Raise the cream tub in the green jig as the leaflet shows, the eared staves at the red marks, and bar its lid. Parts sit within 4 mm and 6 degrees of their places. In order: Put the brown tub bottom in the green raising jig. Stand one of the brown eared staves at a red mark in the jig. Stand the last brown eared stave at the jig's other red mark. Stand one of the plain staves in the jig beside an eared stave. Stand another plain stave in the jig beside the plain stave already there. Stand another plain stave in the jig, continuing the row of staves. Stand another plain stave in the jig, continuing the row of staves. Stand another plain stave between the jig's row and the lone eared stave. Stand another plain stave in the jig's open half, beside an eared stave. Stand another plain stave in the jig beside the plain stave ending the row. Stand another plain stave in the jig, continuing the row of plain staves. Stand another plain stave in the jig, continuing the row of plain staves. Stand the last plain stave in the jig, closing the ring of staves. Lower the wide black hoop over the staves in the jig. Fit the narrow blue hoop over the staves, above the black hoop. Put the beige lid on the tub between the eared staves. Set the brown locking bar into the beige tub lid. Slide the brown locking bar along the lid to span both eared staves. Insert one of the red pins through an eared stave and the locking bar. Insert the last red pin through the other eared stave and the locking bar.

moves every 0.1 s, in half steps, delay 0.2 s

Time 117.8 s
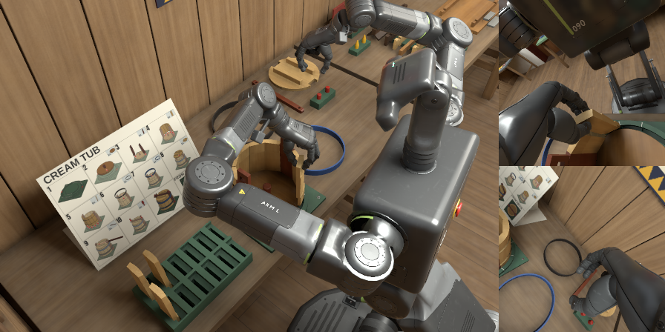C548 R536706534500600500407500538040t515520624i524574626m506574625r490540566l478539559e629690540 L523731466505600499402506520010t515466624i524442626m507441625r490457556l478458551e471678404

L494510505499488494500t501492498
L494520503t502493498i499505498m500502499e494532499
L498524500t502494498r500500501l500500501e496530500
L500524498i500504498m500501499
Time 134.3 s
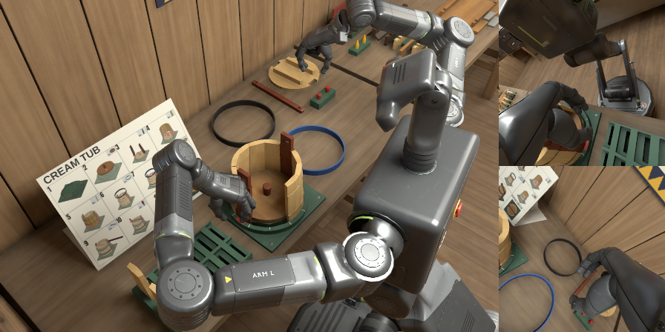C548 R536706535500600500408500538040t515520624i524574626m506574625r490540566l478539559e630689539 L477726418503600502400504492028t515475624i524432625m506431625r491460565l479461559e464683348

L398500397498442500500
L398502399500444500500
L401506401500444500500e537510438
L405510404498446502500e532506453
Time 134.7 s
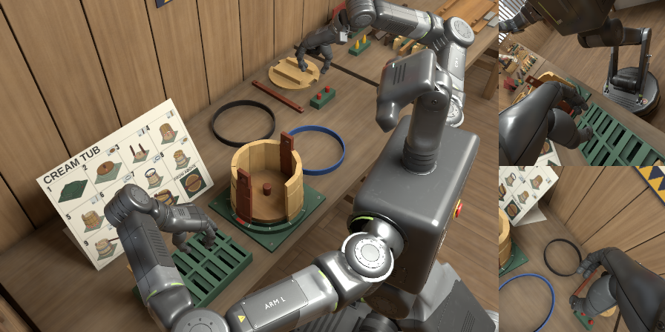C548 R536706534500600500408500538040t515520624i524574626m506574625r490540566l478539559e630689539 L457726399503600502411504455028t515475624i524432625m506431625r491460565l479461559e471686328

L423522423498456502500
L445532447498470502500
L469530473498484500500
hold
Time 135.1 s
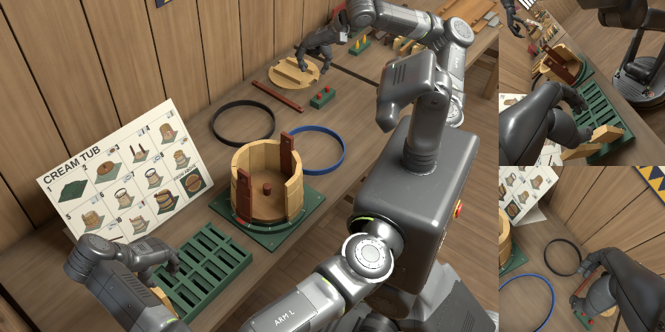C548 R536706534500600500408500538040t515520624i524574626m506574625r490540566l478539559e630689539 L441730382502600503430504429028t515475624i524432625m506431625r491460565l479461559e478688318

hold
hold
hold
hold
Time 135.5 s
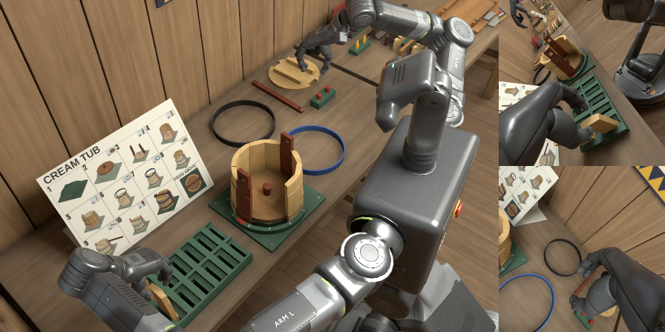C548 R536706534500600500408500538040t515520624i524574626m506574625r490540566l478539559e630689539 L438733379502600503433504426028t515475624i524432625m506431625r491460565l479461559e478689317

hold
L500498504
hold
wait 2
L502516502
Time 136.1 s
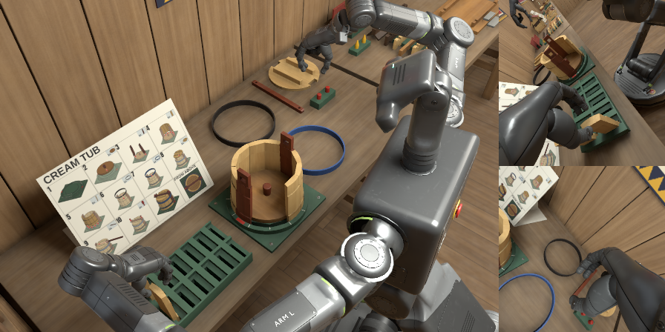C548 R536706534500600500408500538040t515520624i524574626m506574625r490540566l478539559e630689539 L438732380502600503433503426028t515475624i524432625m506431625r491460565l479461559e478689318

L500532504
L500542502
L500540502t500498500i500503500m500502500
L500526500t500493500i500505500m500508500
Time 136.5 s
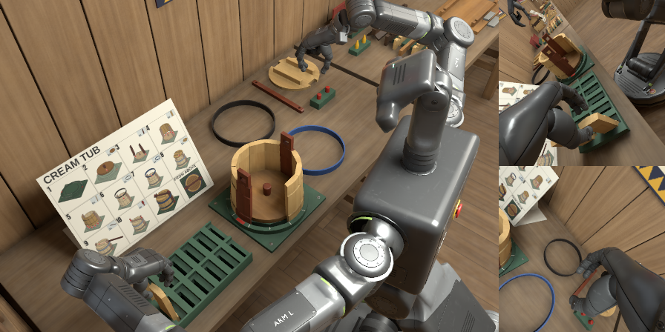C548 R536706534500600500408500538040t515520624i524574626m506574625r490540566l478539559e630689539 L438736380502600503433503426028t515475624i524432625m506431625r491460565l479461559e478690318

Lt500490500i500505500m500510500
Lt500497500i500505500m500505500
L502498500t500497500i500505500m500503500
Lt501497499i500502499m500502499
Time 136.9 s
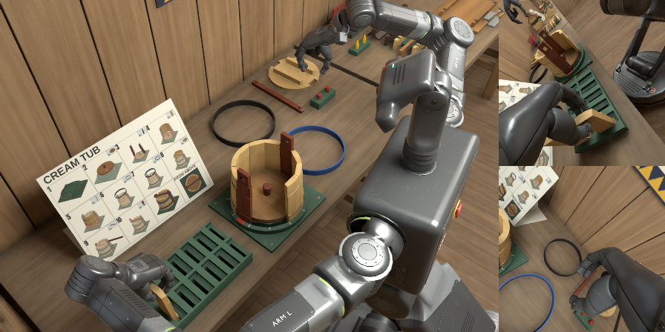C548 R536706534500600500408500538040t515520624i524574626m506574625r490540566l478539559e630689539 L438741380502600503433503426015t515468624i524437625m507440625r491460565l479461559e478692318

Lt502485495i499506497m499508497r500500498l500499498
Lt503476491i498510496m499512495r500500497
L500494500t502477491i498511496m499512495l501500497
L500474500r500500497l501500498
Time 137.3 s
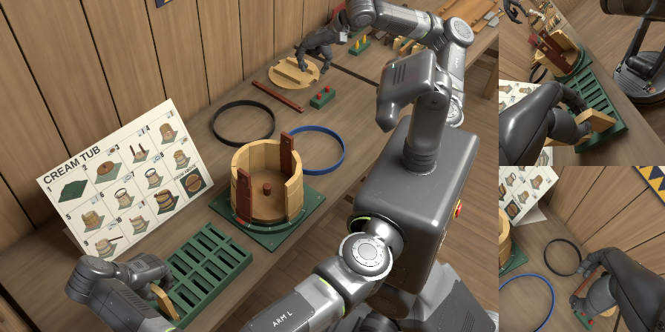C548 R536706534500600500408500538040t515520624i524574626m506574625r490540566l478539559e630689539 L438741380502600503433503426010t515466623i524440624m506441625r491460564l479461558e478692318

L502450502t502479492l501500498
L504440504500504500500t502480492i499509497m500510495r499500497l500500498
L511446509500508500500t501482493r499500497l500500498
L526458526500522500500t501483494i499508498m499509496l500500498e487480515
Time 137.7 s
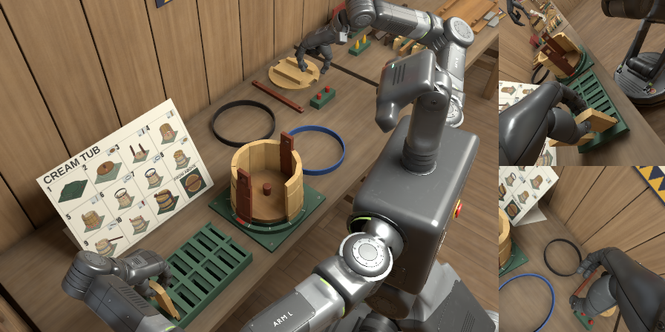C548 R536706534500600500408500538040t515520624i524574626m506574625r490540566l478539559e630689539 L438735381502600503433503426009t515465624i523441624m506442625r491460561l479460555e478691318

L544472544500538500500t501485495i498507498m499508496r500499498l500499498
L560482563500554500500r500499498l500499498
L571490572500560498500t500487496i499506498m500507497
L577494577500566498500r500499499l500499499
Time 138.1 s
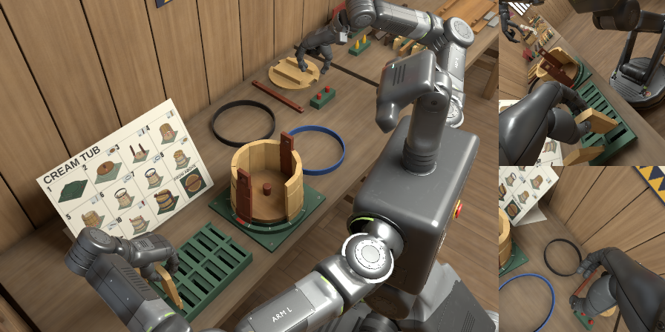C548 R536706534500600500408500538040t515520624i524574626m506574625r490540566l478539559e630689540 L444728386502600502421503439009t515465624i523440625m506442625r490460558l479460553e476688320

L577498577500568498500t500487496e462486572
L577500577500568500500t500488496i499505498r500498499l500499499e465482578
L577502577500566500500m499506497
L577502577500566500500t500489496
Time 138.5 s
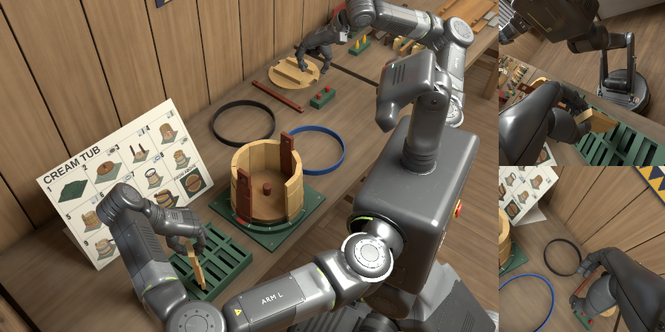C548 R536706534500600500408500538040t515520624i524574626m506574625r490540566l478539559e630689540 L458728401504600501403504478010t515466624i524441625m506441625r490459557l478459551e470686331

L577502577500566498500
L577502575500568498500t501487496i499506498m500507497e476492613
L575502575500566498500t501485495i499507498m500508496e484488614
L577502575500566498500t501484494m500509496e491492625
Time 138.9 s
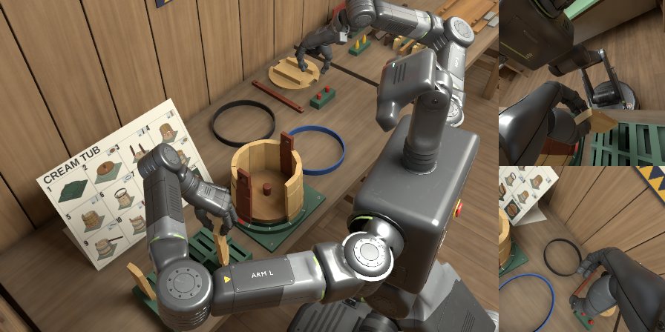C548 R536706534500600500408500538040t515520624i524574626m506574625r490540566l478539559e630689539 L473728416504600499403504522010t515466624i523441625m506441625r490457556l478458551e464684349

L577502577500566500500t501483494e500496629
L577504575500566500500e512484627
L577504575502568500500e526466632
L575502573500566498500t501485495e540448629
